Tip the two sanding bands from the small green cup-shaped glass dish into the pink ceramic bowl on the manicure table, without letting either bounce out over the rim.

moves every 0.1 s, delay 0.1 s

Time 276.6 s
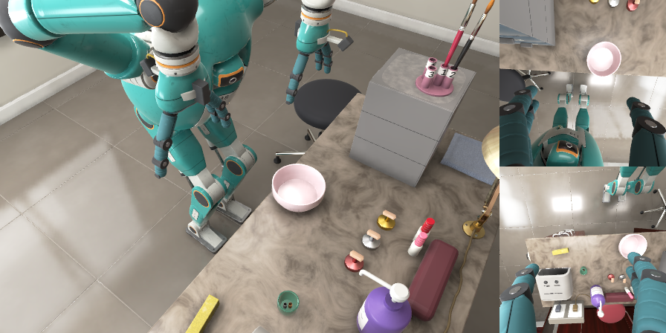C548 R478607363500600500559500581126t500425646i512574647m488574647e414569395 L534626430499600500441500419126t500575645i512426647m488426647e563579497

hold
R501501500
R503503500501500498500
R508506501503499496500
R513510502504499493500
R518514504506499490500
R523517506508499487500
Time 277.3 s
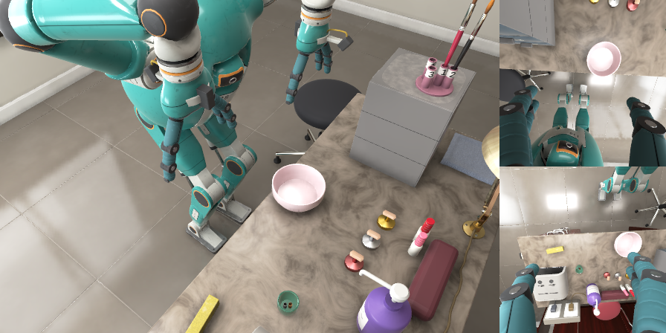C548 R481609364506600504558494581126t500425646i512574647m488574647e413571394 L534626430499600500441500419126t500575645i512426647m488426647e563579497

R527519508510500485500e495515488
R531518510512501482500e495518487
R534516511515502480500e493523485
R537514512517504478500e493527484
R538509513519506476500e491530484
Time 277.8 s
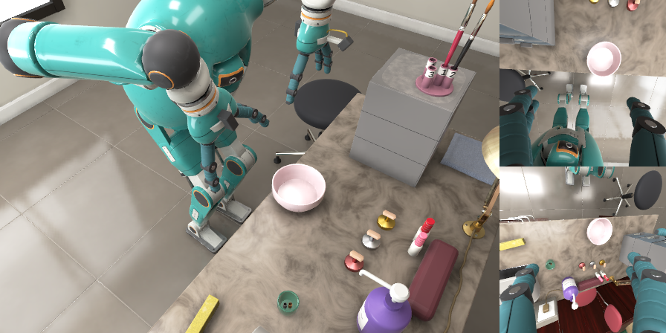C548 R497619369535591524551461576126t500425646i512574647m488574647e411580387 L534626430499600500441500419126t500575645i512426647m488426647e563579497

R537504512521509475500
R536499508523512475500
R534495503525515475500
R529492496527517476500
R524491488530520477500e487546491
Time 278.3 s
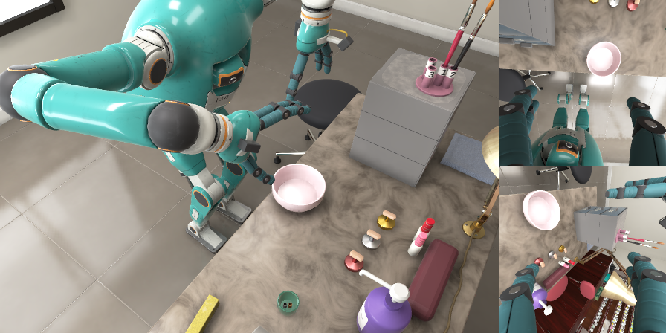C548 R518619375575551542534416542126t500425646i512574647m488574647e406597379 L534626430499600500441500419126t500575645i512426647m488426647e563579497

R518492479532522479500e487547494
R511496471533524482500e488547497
R505503466534525485500e487546501
R498512462534525488500e487547504
R492521460534525491500e487543507
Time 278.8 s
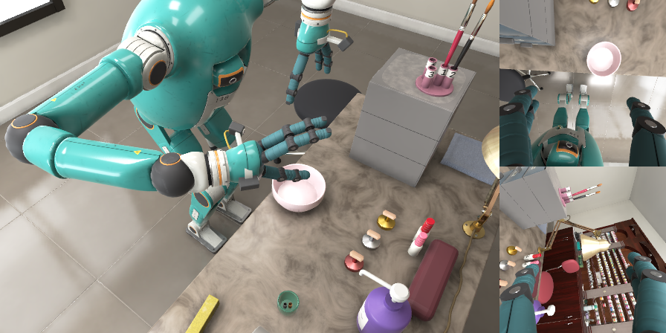C548 R527615362598499519504403475126t500425646i512574647m488574647e400622377 L534626430499600500441500419126t500575645i512426647m488426647e563579497

R487531460535524493500
R483540465534523496500
R481546471533522499500
R479551477532520501500e491534515
R478554484531518503500e492532516
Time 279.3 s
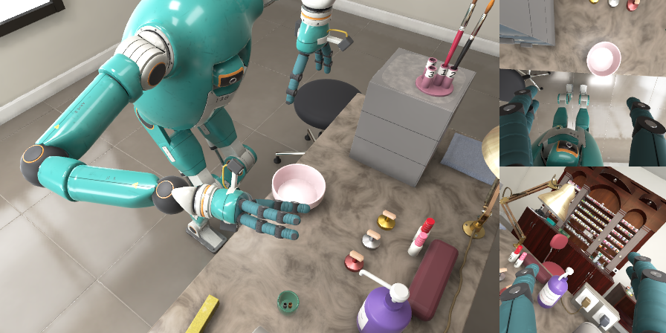C548 R520633341595493470472438427126t500425646i512574647m488574647e394644382 L534626430499600500441500419126t500575645i512426647m488426647e563579497

R479554492529515504500e494529516
R480551499526513504500e494525516
R481548505524511504500e494522516
R483543508522509505500e495520515
R485538510519507505500e497516513
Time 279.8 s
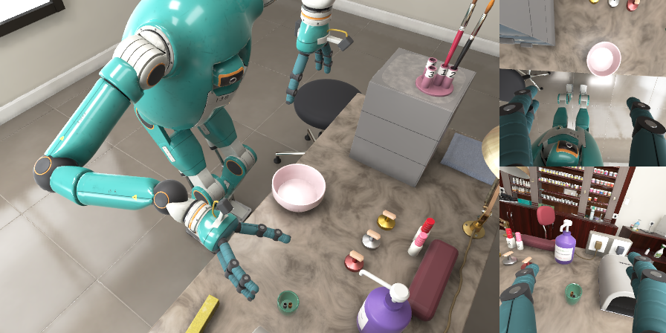C548 R509662336583521449452479415126t500425646i512574647m488574647e390660391 L534626430499600500441500419126t500575645i512426647m488426647e563579497

R488531510515505504500e497512510
R491524510512504503500e498509508
R493516508509503503500e499506506
R496509505505502502500e499503503
R498505502e499501501
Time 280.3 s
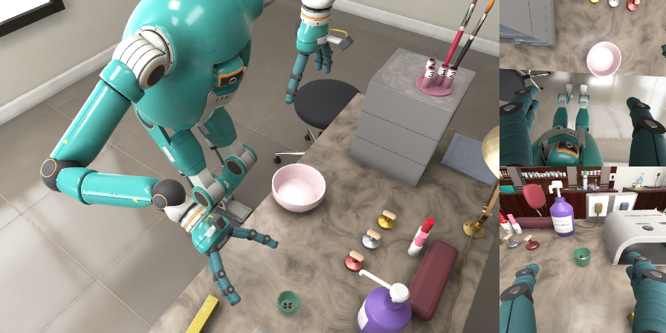C548 R502678341576541449445499417126t500425646i512574647m488574647e388667397 L534626430499600500441500419126t500575645i512426647m488426647e563579497

hold
hold
hold
R503501498t500502500i500499500m500499500
R506503496t500510500i500490500m500490500
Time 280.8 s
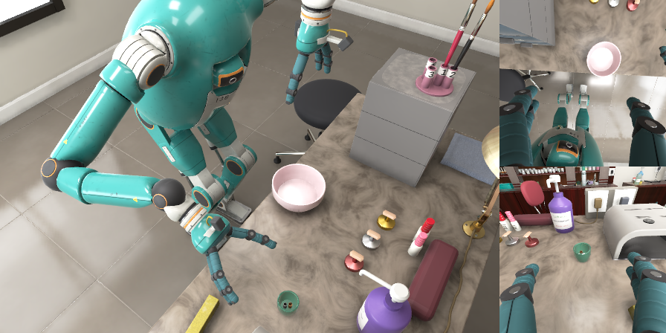C548 R502679342575542449444500417126t500425646i512574647m488574647e388667397 L534626430499600500441500419126t500575645i512426647m488426647e563579497

R511506494t500512500i500488500m500488500
R514510491t500510499i500489499m500489499
R516511489t500508499i500490499m500490499
R517512489t500506500i500489500m500489500
R518512489t500506500i500488500m500488500
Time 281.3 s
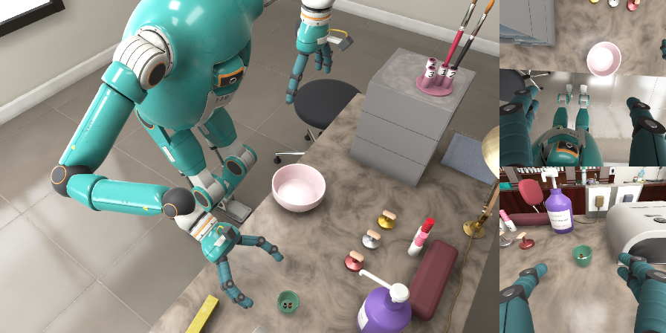C548 R507683338575542449444500417105t500438645i512560647m488560647e395670394 L534626430499600500441500419126t500575645i512426647m488426647e563579497

R517512490t500506500i500487500m500487500
R515512491t500507500i500488500m500488500
R513511492t500508500i500495500m500495500
R511508493t500509500i500495500m500495500
R509506494t500509500i500497500m500497500
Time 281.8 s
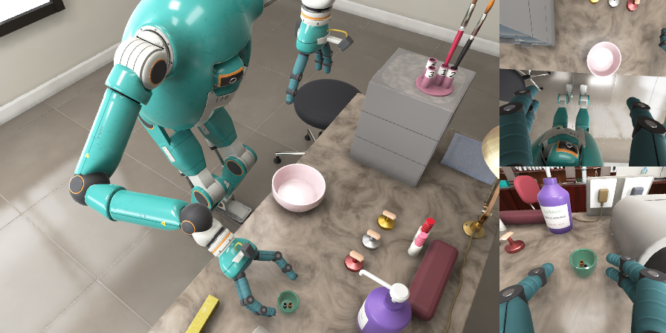C548 R516690332575542449444500417076t500449646i512542647m488542647e404674392 L534626430499600500441500419126t500575645i512426647m488426647e563579497

R506504496t500501500
R503503498t500511499i500488499m500488499
Rt500501500i500499500m500499500
Rt500514498i500492499m500492499
R500500500t500499500i500505500m500505500
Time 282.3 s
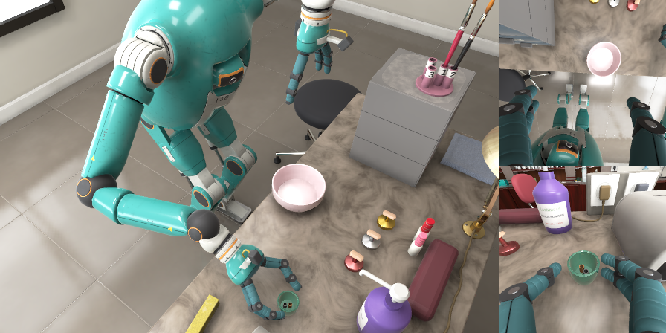C548 R519692330575542449444500417058t500460645i512534646m488534646e408675391 L534626430499600500441500419126t500575645i512426647m488426647e563579497

hold
Rt500495501
hold
Rt500501500i500499500m500499500
R500501499t500506499i500496500m500496500
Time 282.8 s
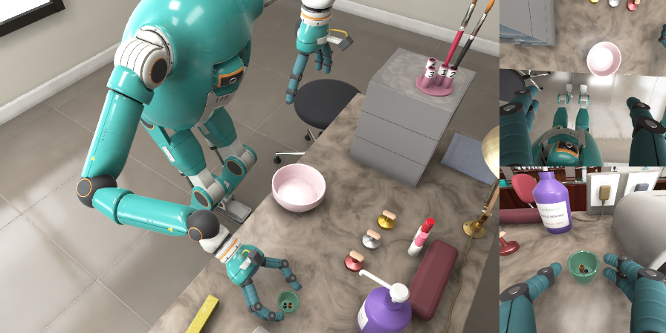C548 R519692330575542449444500417061t500460645i512538646m488538646e408675391 L534626430499600500441500419126t500575645i512426647m488426647e563579497

R499501498t500507500i500493500m500493500
Rt500512500i500488500m500488500
Rt500502500i500499500m500499500
Rt500505499i500496499m500496499
Rt500505500i500496500m500496500
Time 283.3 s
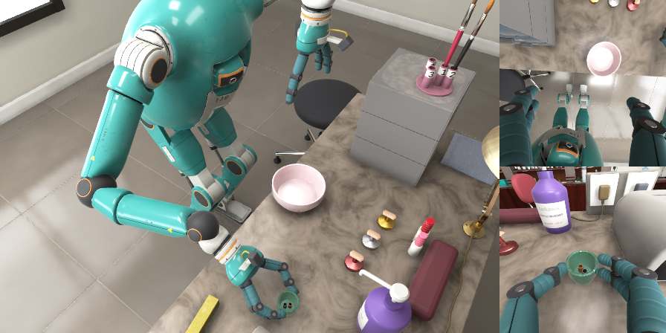C548 R519692330575542449444500417044t500469645i512530646m488530646e408675391 L534626430499600500441500419126t500575645i512426647m488426647e563579497

Rt500504501i500496501m500496501
Rt500498501i500501501m500496501
Rt500502500i500498500m500499500
Rt500508498i500494499m500496499
Rt500514496i500491498m500493498
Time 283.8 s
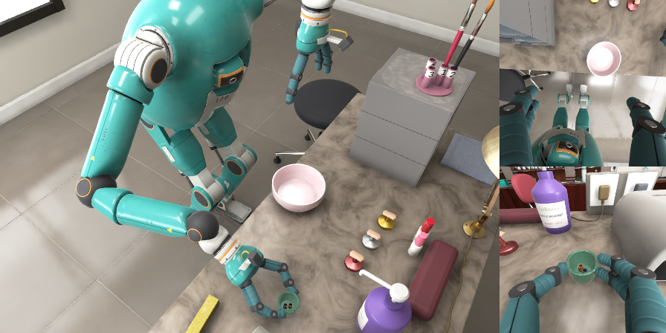C548 R519692330575542449444500417040t500471646i512529647m488527647e408675391 L534626430499600500441500419126t500575645i512426647m488426647e563579497

R500498500t500514495i500490497m500492497
R500495500t500514496i500488497m500490497
R501489501m500489497e498491494
R501483503e497488492
R501479506500496501500m500491498e496485491
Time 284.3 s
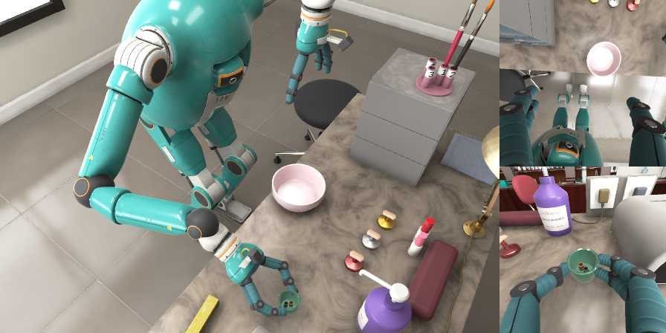C548 R519689330575542449444500417035t500474645i512528647m488525646e407673390 L534626430499600500441500419126t500575645i512426647m488426647e563579497

R502478510498490504500e491474486
R503480516495485506500e488461482
R505485521492479507500e487449480
R506488524491475508500
R506491525490474508500
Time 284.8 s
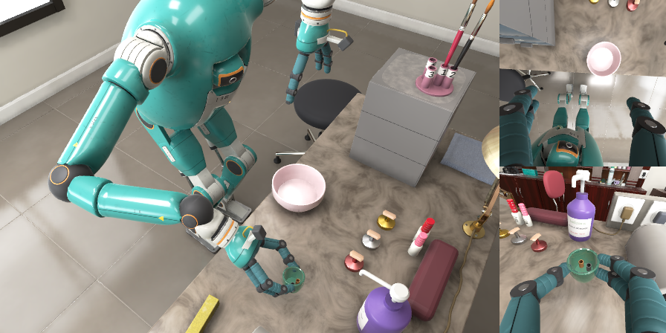C548 R521679338581545463464489407035t500474645i512528647m488525646e402656382 L534626430499600500441500419126t500575645i512426647m488426647e563579498

R506492527489475507500
R506493528488475506500
R507494529488475505500e505481495
R508495531487475504500e504502498
R508496534487475503500
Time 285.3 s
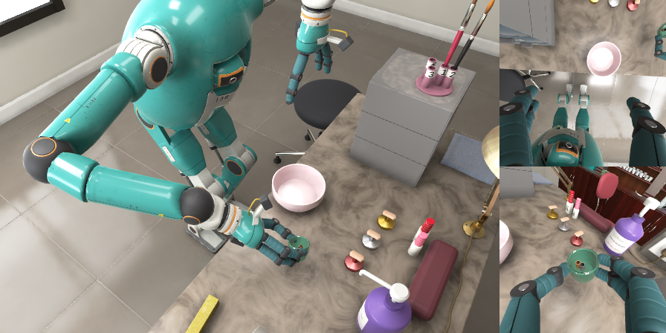C548 R525675355585552495516464408035t500474645i512528647m488525646e403632375 L534626430499600501441500419126t500575645i512426647m488426647e563579497

R509496535486476502500
R509498535486477501500
R509498536486478501500
R509498537485479500500
R509499538485480499500
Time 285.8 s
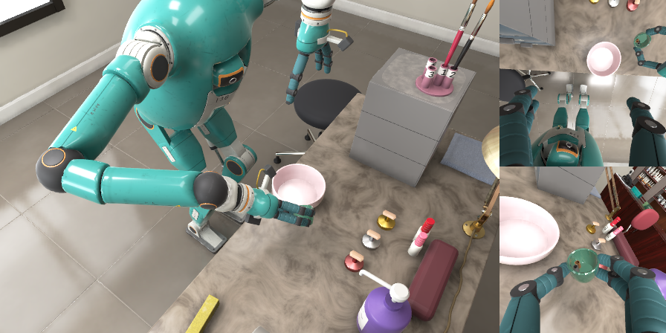C548 R529674375581556516552444436035t500474645i512528647m488525646e407638374 L534626430499600500441500419126t500575645i512426647m488426647e563579497

R510500538485481498500
R510500539484481496500
R509500539485483496500
R509500536486486496500
R507500528489490497500
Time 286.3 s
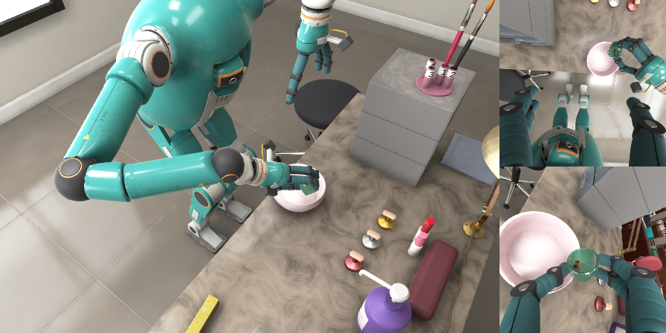C548 R534674397577559526564427476035t500474645i512528647m488525646e415642372 L534626430499600501441500419126t500575645i512426647m488426647e563579497

R505500520493493497500
R502500512496496498500
hold
R500500501
R500500500500500500500
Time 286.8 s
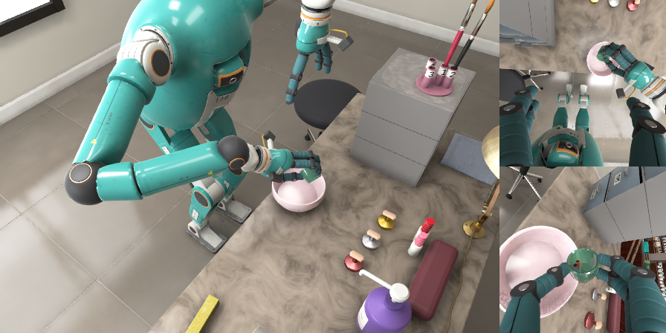C548 R536674404576558527563423489035t500474645i512528647m488525646e419645372 L534626430499600500441500419126t500575645i512426647m488426647e563579497

hold
R500500500498499500500
R500501500495496499500
R500502499491493497500
R500503499486489494500
R500504499481485493500
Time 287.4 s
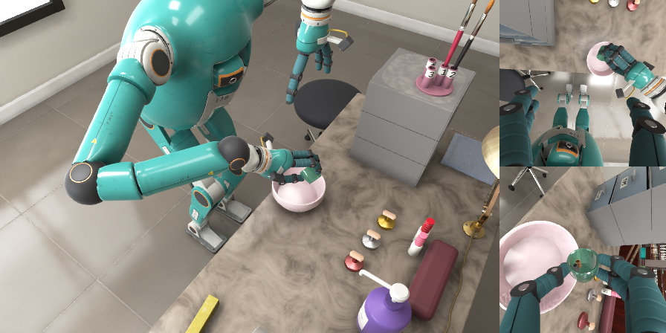C548 R536675404576559527562421499035t500474645i512528647m488525646e419645372 L534626430499600500441500419126t500575645i512426647m488426647e563579497

R500505499478483492500
R501505499477482492500
R500505500477482492500
R500504501478483492500
R499505502480485493500
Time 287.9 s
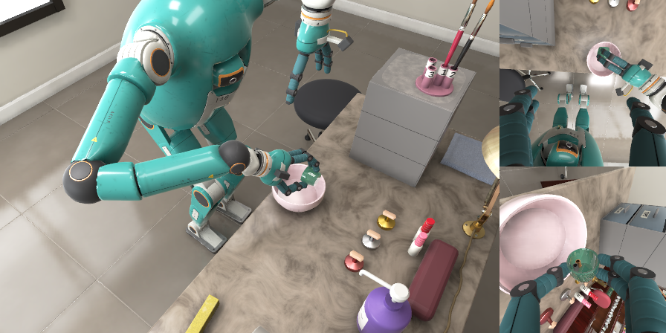C548 R536678404576559527539424552035t500474645i512528647m488525646e419643371 L534626430499600500441500419126t500575645i512426647m488426647e563579497

R498504502482486494500
R498503502483487494500
R498504503484487494500
R498504502485488494500
R498503502486489493500
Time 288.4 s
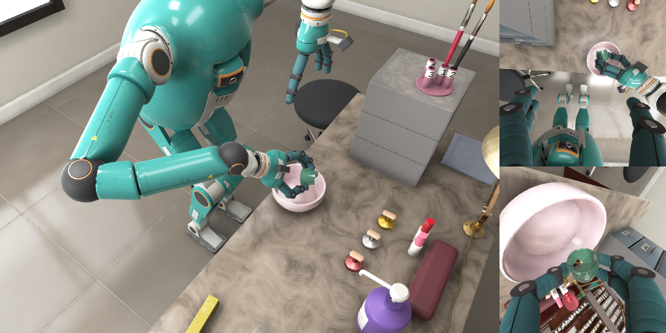C548 R535680405576559527514444582035t500474645i512528647m488525646e419642371 L534626430499600500441500419126t500575645i512426647m488426647e563579497

R498504502486489492500
R498504501487489490500
R497503500487490489500
R496504500488491489500
R497504501489491490500
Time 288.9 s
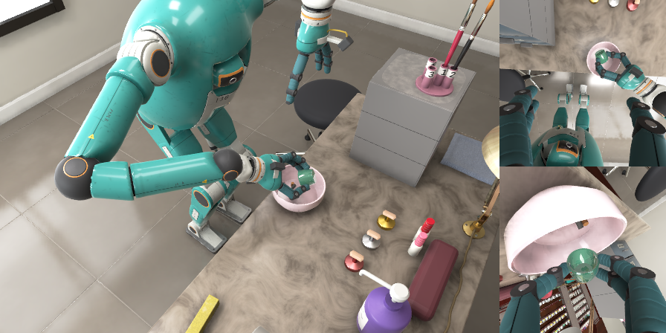C548 R534682406581552529488467594035t500474645i512528647m488525646e416641372 L534626430499600500441500419126t500575645i512426647m488426647e563579497

R498503500491493492500
R499502500493496495500
R499501500496498497500
hold
hold
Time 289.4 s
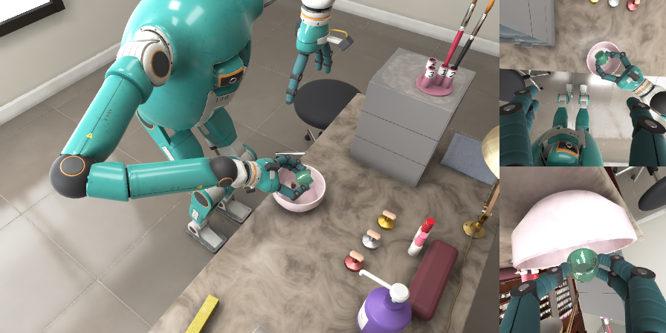C548 R533683406583546530476482595035t500474645i512528647m488525646e414640372 L534626430499600500441500419126t500575645i512426647m488426647e563579497

hold
R501498500504502502500
R501495500510505504500
R502491499518510506500
R502488499525514509500
R503487499530517511500
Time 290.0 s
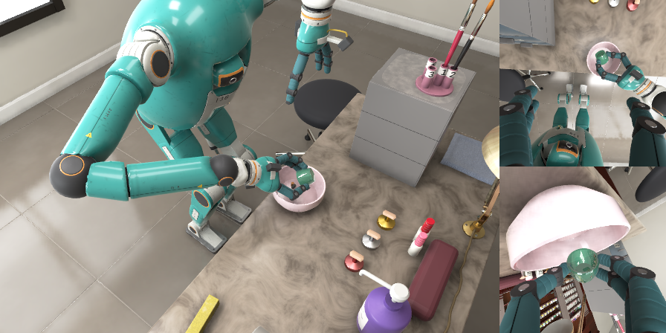C548 R534681406583547530483471594035t500474645i512528647m488525646e414640372 L534626430499600500441500419126t500575645i512426647m488426647e563579497

R503488498533519512500
R503490497535520513500
R503493496535521514500
R503495496534522517500
R502497496532522519500
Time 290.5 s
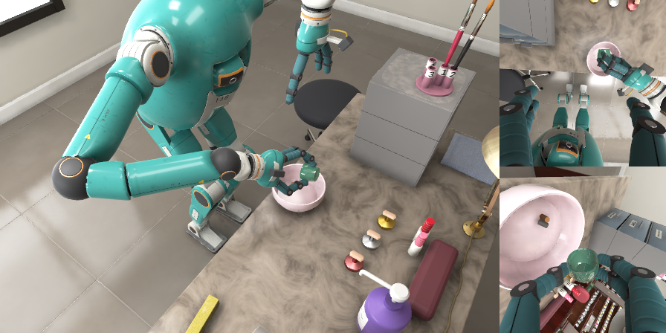C548 R535675404583547530523423559035t500474645i512528647m488525646e414642372 L534626430499600500441500419126t500575645i512426647m488426647e563579497

R500499492531522518500
R497499485530523517500
R494500474528524514500
R492500463526524511500
R489500456523523508500
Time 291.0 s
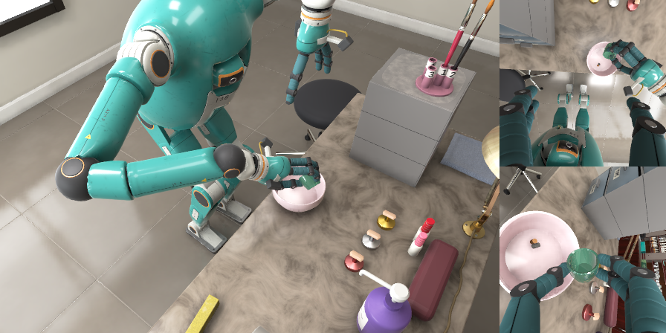C548 R535674399578557527561421491035t500474645i512528647m488525646e415641372 L534626430499600500441500419126t500575645i512426647m488426647e563579497

R488500454521523505500e485485503
R488501453520524503500e486485503
R489501453519526502500
R489502455518527501500
R489502457517528500500
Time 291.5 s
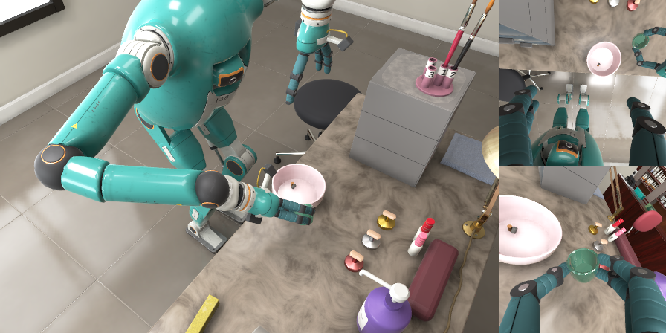C548 R529674371581556514548447430035t500474645i512528647m488525646e407634373 L534626430499600500441500419126t500575645i512426647m488426647e563579497

R490504461516528498500
R490504463515528497500
R492505468513527496500e496502502
R493506471512526496500e491532506
R493508472512526495500e493549509
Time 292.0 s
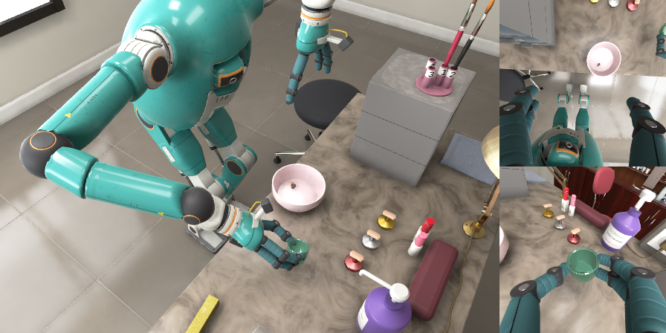C548 R524676350584553487503472404035t500474645i512528647m488525646e404628375 L534626430499600500441500419126t500575645i512426647m488426647e563579497

R492510469512530493500
R493514469512532492500
R494520475510527492500
R496523482506519494500
R498522490503510497500
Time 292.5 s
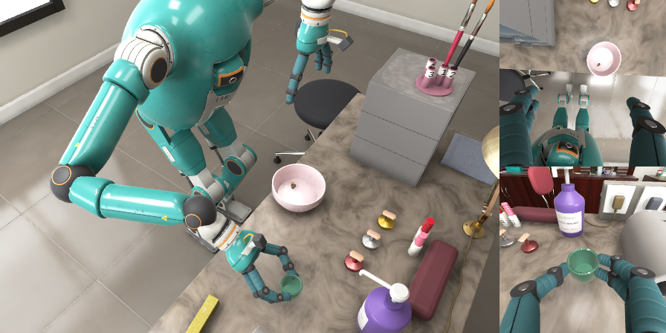C548 R520683333576549457452497412035t500474645i512528647m488525646e404658382 L534626430499600500441500419126t500575645i512426647m488426647e563579497

R499519496
R500513499
R500508500
R501504501
hold
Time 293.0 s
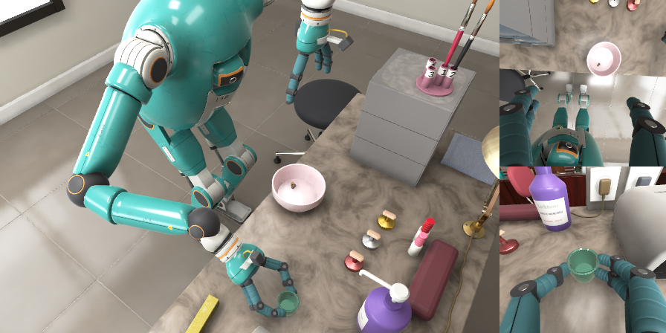C548 R519691330573548451444501417035t500474645i512528647m488525646e407667386 L534626430499600500441500419126t500575645i512426647m488426647e563579498

R500500500
hold
Rt500509497i500491498m500493498
Rt500503499i500497499m500498499
Rt500499500i500501500m500501500
Rt500498500i500502500m500502500
Rt500497500i500503500m500503500
Rt500496500i500504500m500504500
Rt500492500i500507500m500507500
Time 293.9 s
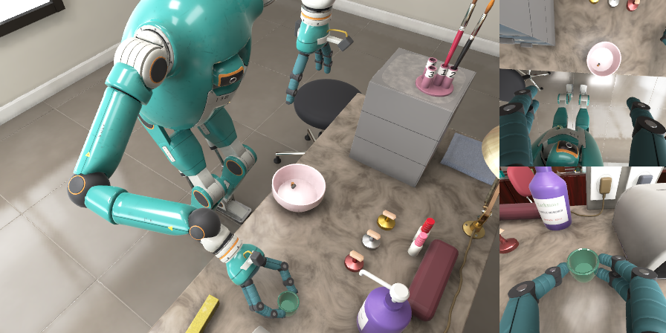C548 R519692330573548451444501417041t500472645i512531647m488527646e407668386 L534626430499600500441500419126t500575645i512426647m488426647e563579497

Ri500504500m500507500
Rm500505501
hold
Rt500496501i500504500m500505501
R497497502t500493500i500506500m500506500
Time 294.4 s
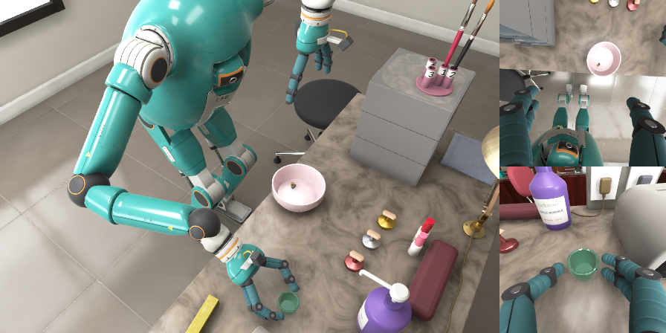C548 R519692330573548451444501417055t500464645i512536647m488536647e407668386 L534626430499600500441500419126t500575645i512426647m488426647e563579497

R494492504t500496500i500504500m500504500
R489485507t500491500i500509500m500509500e486488499
R484479510t500496500i500504500m500504500
R478472513t500489500i500511500m500511500
R475466516t500496500i500504500m500504500
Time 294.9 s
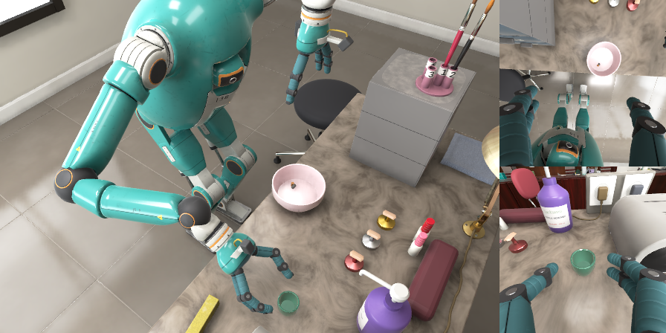C548 R513685334573548451444501417073t500454646i512544647m488544647e401663386 L534626430499600500441500419126t500575645i512426647m488426647e563579497

R474462517t500490500i500511500m500511500
R474461516t500485500i500516500m500516500
R476464515t500477500i500523500m500523500
R480469513t500484500i500515500m500515500
R486477509t500492500i500509499m500510499e487487505
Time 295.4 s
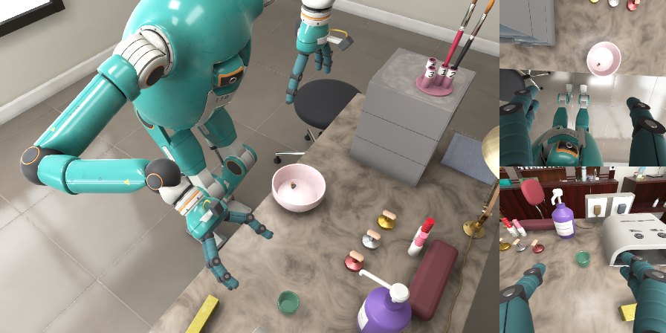C548 R499665343573548452445500417121t500431646i512569647m488569648e386651390 L534626430499600500441500419126t500575645i512426647m488426647e563579497

R492487505t500496499e492492503
R496494502e497497502
Re499499501
R500500500t500499500i500501500
hold
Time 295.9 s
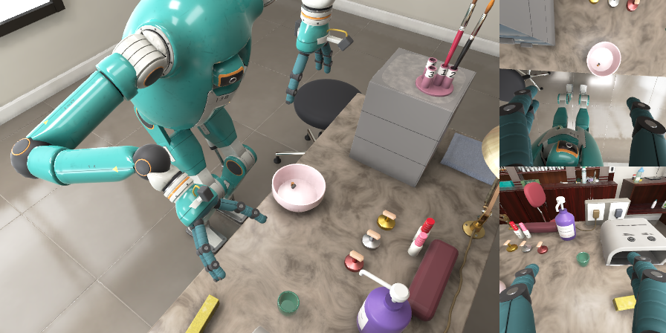C548 R496660346573548452445500417126t500425645i512573647m488575647e382648392 L534626430499600500441500419126t500575645i512426647m488426647e563579498

hold
hold
hold
hold
hold
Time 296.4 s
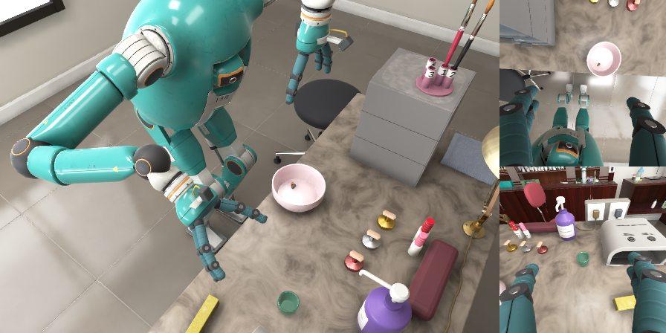C548 R496660346573548452445500417126t500425645i512574647m488575647e382648392 L534626430499600500441500419126t500575645i512426647m488426647e563579497

hold
hold
hold
hold
hold
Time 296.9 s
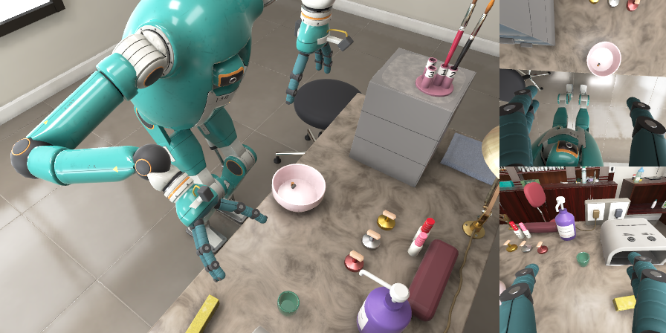C548 R496660346573548452445500417126t500425645i512574647m488575647e382648392 L534626430499600500441500419126t500575645i512426647m488426647e563579497

done
